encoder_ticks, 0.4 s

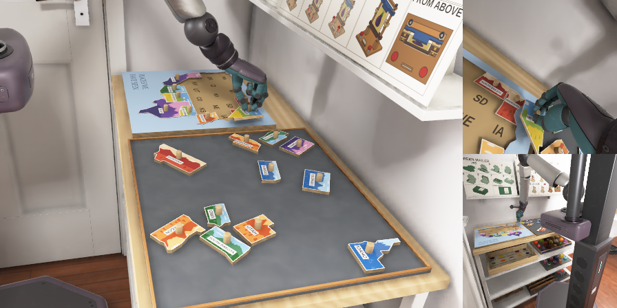R joints -26 57 -24 97 -8 -10 37, 646 54 62, 9 -2 -100, 98 -16 9, 3, tips 15 37 125, 24 55 126, 6 56 125, -10 43 56, -22 41 51. Torso joints 719. Base. Camera 165 -879 511, 37 79 -49, 92 -39 6
1755,2695,1773,3147,1956,1933,2465,3,15,37,125,24,55,126,6,56,125,-10,43,56,-22,41,51,719,0,0,2048

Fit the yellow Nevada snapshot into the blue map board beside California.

1512,2755,1648,3102,2118,2042,2537,0,16,46,122,22,49,124,6,51,123,-10,43,56,-21,41,51,719,0,0,2048
